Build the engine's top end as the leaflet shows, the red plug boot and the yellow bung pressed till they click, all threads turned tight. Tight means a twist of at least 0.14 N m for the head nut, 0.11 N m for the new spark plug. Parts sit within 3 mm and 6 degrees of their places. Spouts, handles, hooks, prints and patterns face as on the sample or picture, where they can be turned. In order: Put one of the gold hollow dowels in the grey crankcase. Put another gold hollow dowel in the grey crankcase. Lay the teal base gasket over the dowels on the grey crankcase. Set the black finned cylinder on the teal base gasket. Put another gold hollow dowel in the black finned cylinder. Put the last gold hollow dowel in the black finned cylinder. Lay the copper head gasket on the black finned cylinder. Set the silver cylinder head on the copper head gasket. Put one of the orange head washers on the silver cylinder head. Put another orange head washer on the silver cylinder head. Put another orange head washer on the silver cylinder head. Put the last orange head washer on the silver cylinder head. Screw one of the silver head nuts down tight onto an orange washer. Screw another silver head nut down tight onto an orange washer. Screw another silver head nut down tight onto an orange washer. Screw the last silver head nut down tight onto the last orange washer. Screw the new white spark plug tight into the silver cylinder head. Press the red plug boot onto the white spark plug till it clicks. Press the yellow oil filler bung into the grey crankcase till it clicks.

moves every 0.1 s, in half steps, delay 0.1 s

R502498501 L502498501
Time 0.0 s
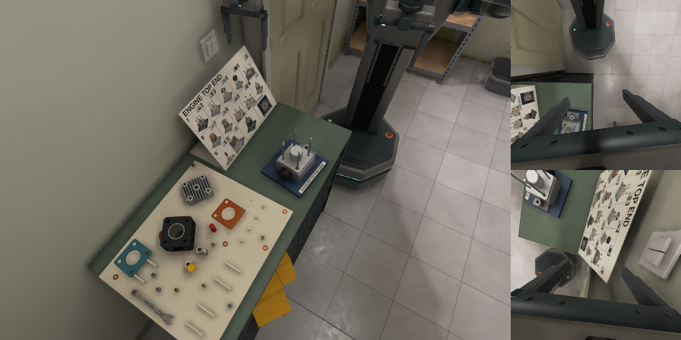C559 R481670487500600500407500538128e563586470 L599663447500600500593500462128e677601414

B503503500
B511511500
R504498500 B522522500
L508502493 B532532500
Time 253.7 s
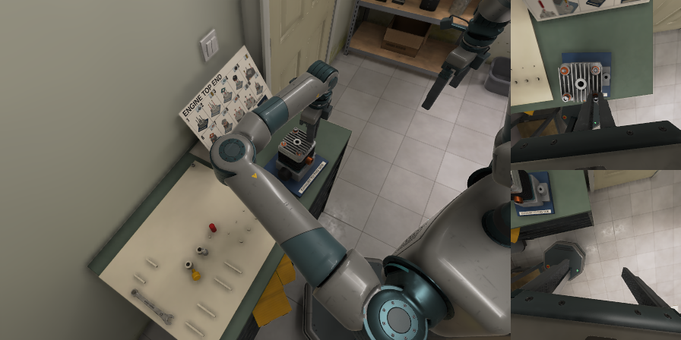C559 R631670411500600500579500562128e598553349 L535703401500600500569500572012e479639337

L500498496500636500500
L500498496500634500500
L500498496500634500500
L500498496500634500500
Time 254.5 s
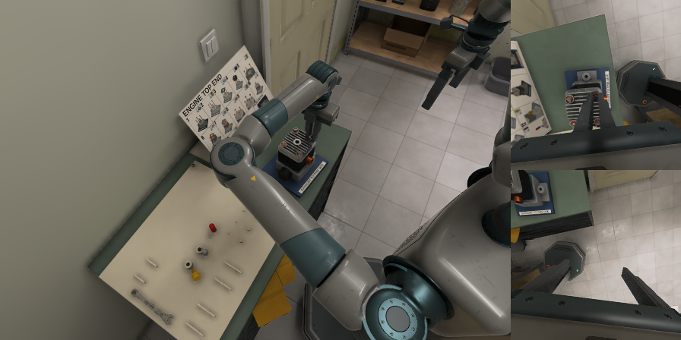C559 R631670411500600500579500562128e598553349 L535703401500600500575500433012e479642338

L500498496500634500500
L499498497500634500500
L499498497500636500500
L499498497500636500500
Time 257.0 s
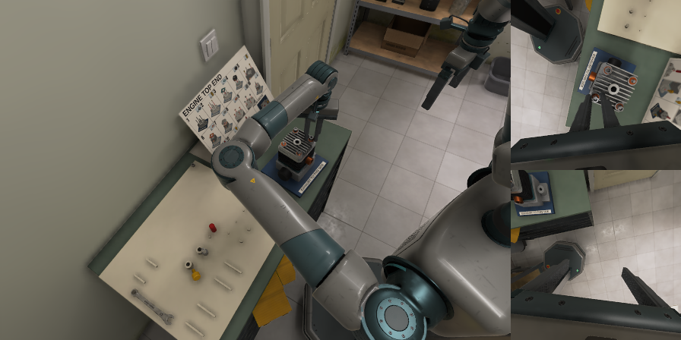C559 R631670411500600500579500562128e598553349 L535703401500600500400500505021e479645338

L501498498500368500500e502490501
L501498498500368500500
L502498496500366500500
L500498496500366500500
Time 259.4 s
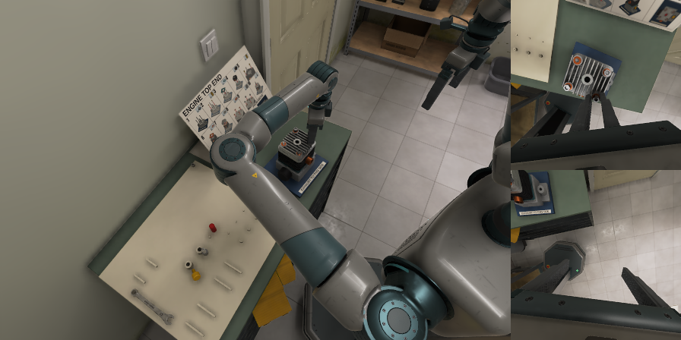C559 R631670411500600500579500562128e598553349 L535703401500600500512500599021e479637337

L499498497
hold
L499498497500502500479
L501498498500516500500
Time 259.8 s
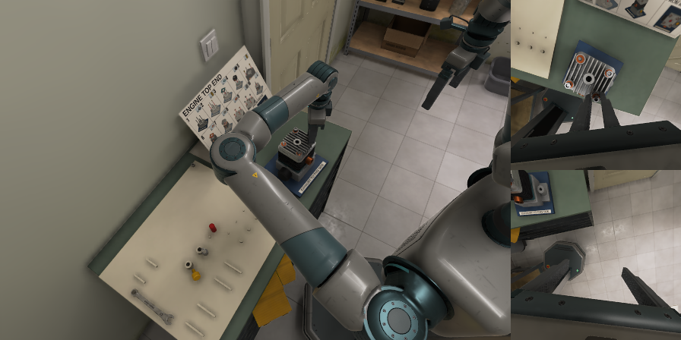C559 R631670411500600500579500562128e598553349 L535703401500600500508500600021e479637337

L502498496500536500500
L502498496500572500500
L502498496500602500500
L502498496500624500500
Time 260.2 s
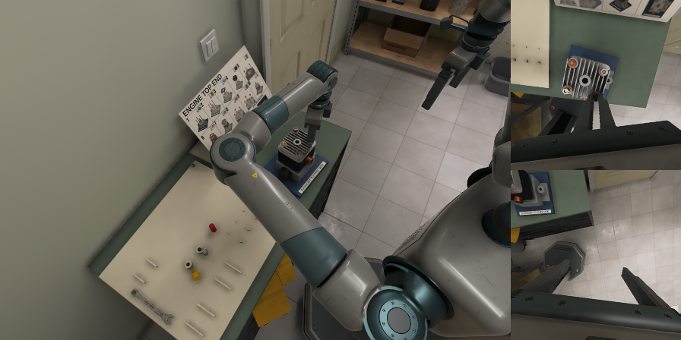C559 R631670411500600500579500562128e598553349 L535703401500600500543500590012e479638337

L500498496500630500500
L500498496500632500500
L500498496500632500500
L500498496500634500500
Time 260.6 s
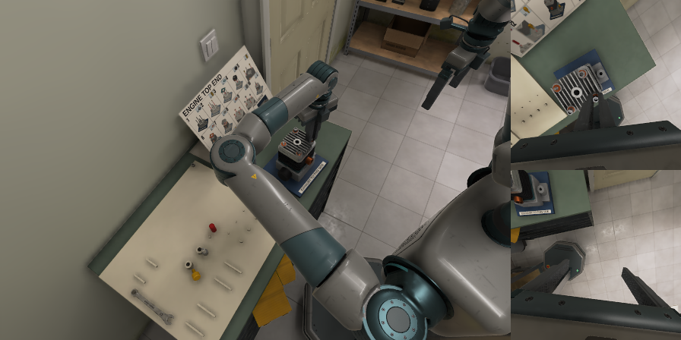C559 R631670411500600500579500562128e598553349 L535704401500600500595500532012e479640338

L500498496500634500500
L500498496500632500500
L500498496500632500500
L500498496500632500500
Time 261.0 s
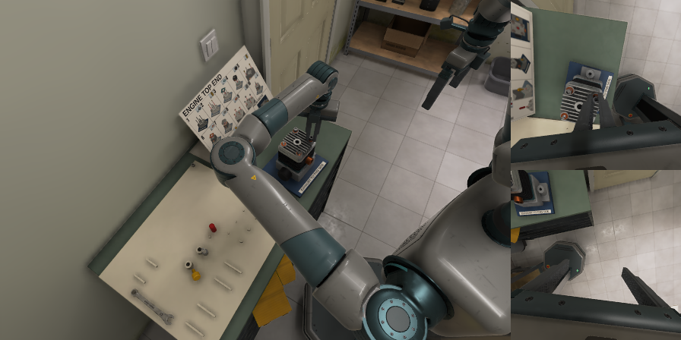C559 R631670411500600500579500562128e598553349 L536704401500600500593500463012e479641338

L500498496500634500500
L500498496500634500500
L500498496500632500500
L499498497500632500500
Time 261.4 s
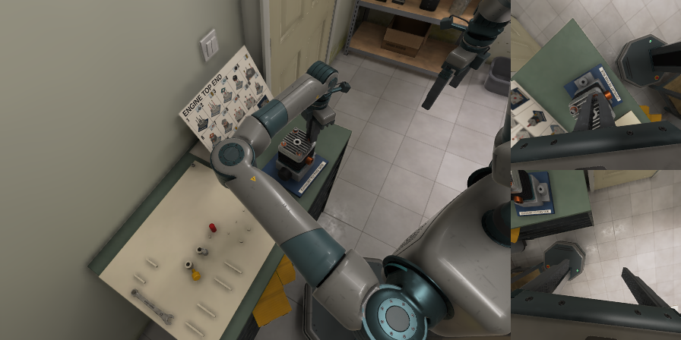C559 R631670411500600500579500562128e598553349 L536704401500600500528500404012e479643338

L499498497500632500500
L499498497500634500500
L499498497500632500500
L499498497500632500500
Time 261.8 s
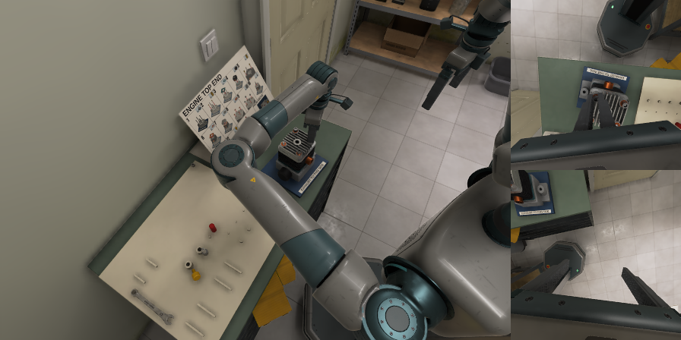C559 R631670411500600500579500562128e598553349 L536704401500600500459500409012e479644338

L499498497500632500500
L499498497500634500500
L499498497502634501500
L499498497502634501500
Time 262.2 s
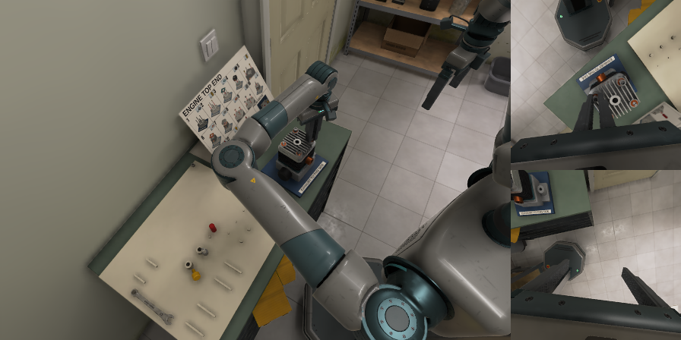C559 R631670411500600500579500562128e598553349 L536704401500600500406500466012e479645338

L499498497502630501500
L499498497500616500500
L499498497500596500500
L499498497500562500500
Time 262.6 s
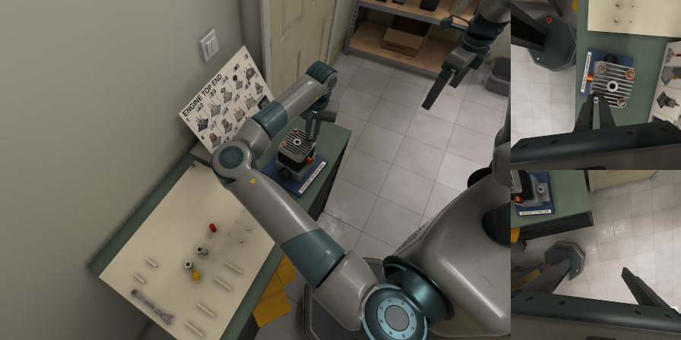C559 R631670411500600500579500562128e598553349 L535704401500600500408500540012e479645338

hold
hold
hold
hold
L501498498500486500510
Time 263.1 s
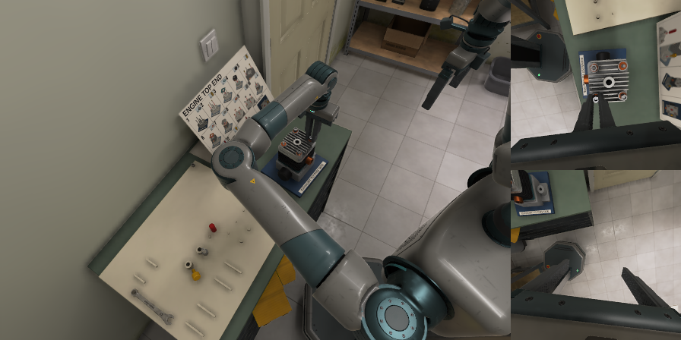C559 R631670411500600500579500562128e598553349 L535704401500600500418500557012e479646338

L501498498500464500509
L501498498500428500500
L502498496500398500500
L502498496500376500500
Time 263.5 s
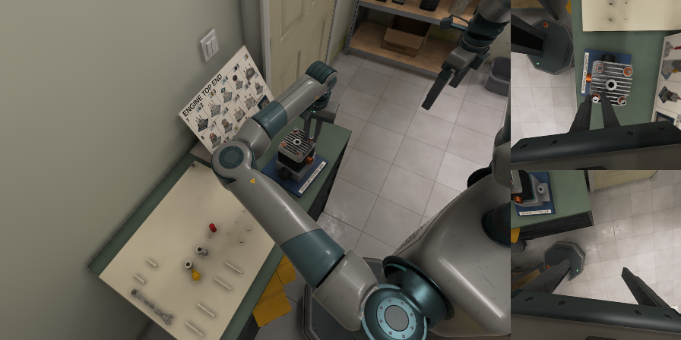C559 R631670411500600500579500562128e598553349 L535704401500600500403500525021e479645338

L500498496500370500500
L499498497500368500500
L501498498500368500500
L501498498500366500500
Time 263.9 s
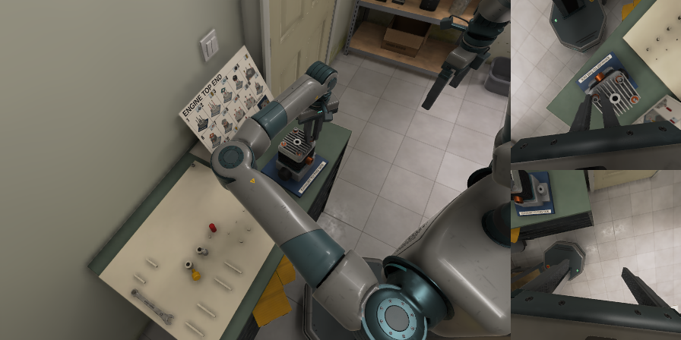C559 R631670411500600500579500562128e598553349 L535704401500600500410500457021e479645338

L501498498500366500500
L501498498500366500500
L501498498500368500500e502488501
L502498496500368500500
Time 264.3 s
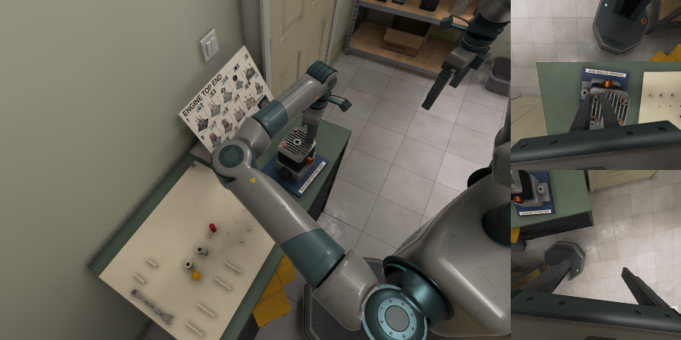C559 R631670411500600500579500562128e598553349 L535704401500600500479500402021e479644338

L500498496500368500500
L499498497500368500500
L499498497500366500500
L501498498500366500500
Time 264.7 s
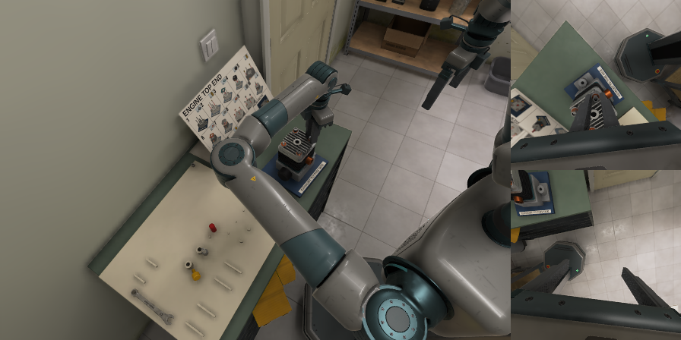C559 R631670411500600500579500562128e598554349 L535704401500600500556500417021e479642338

L502498496500368500500
L502498496500368500500
L501498498500368500500
L501498498502366501500
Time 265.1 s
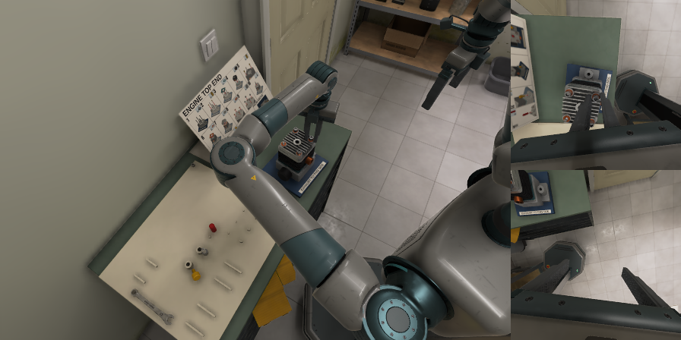C559 R631670411500600500579500562128e598554349 L535704401500600500596500473021e479641338

L501498498502368501500
L499498497500368500500
L499498497500368500500
L499498497500366500500
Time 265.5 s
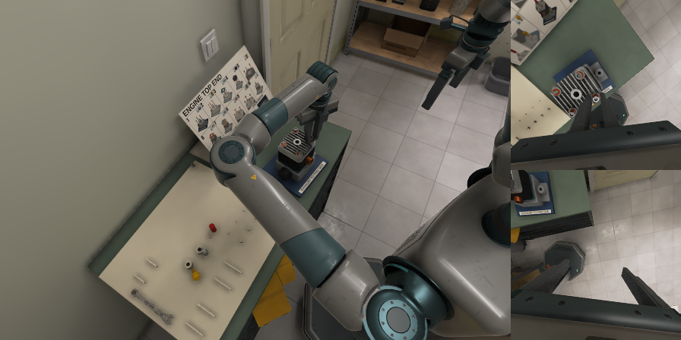C559 R631670411500600500579500562128e598554349 L535704401500600500581500559021e479639337

L502498496500370500500
L502498496500382500500
L501498498500402500500
L501498498500438500500
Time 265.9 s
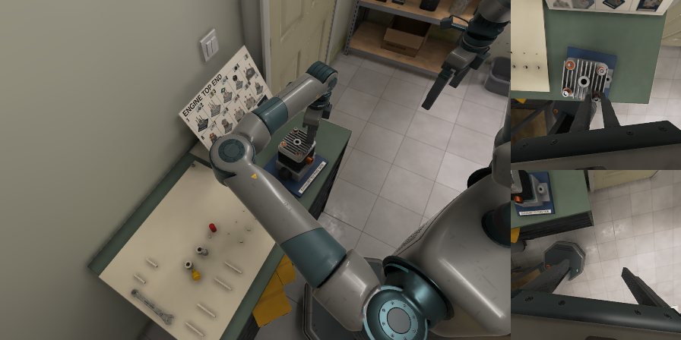C559 R631670411500600500579500562128e598554349 L535704401500600500521500598021e479638337

L501498498500470500500
hold
hold
hold
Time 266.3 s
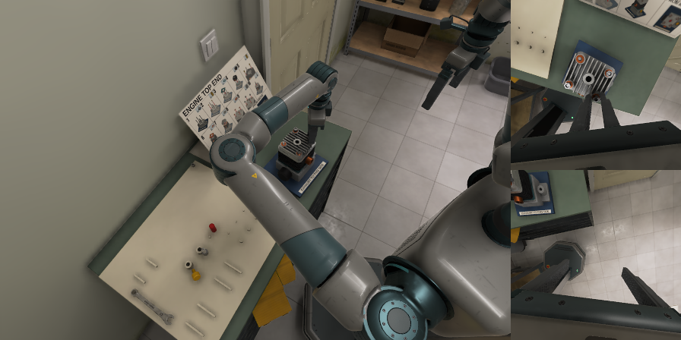C559 R631670411500600500579500562128e598554349 L535704401500600500508500600021e479638337

L501498498500516500479
L501498498500536500500
L501498498500572500500
L500498496500604500500
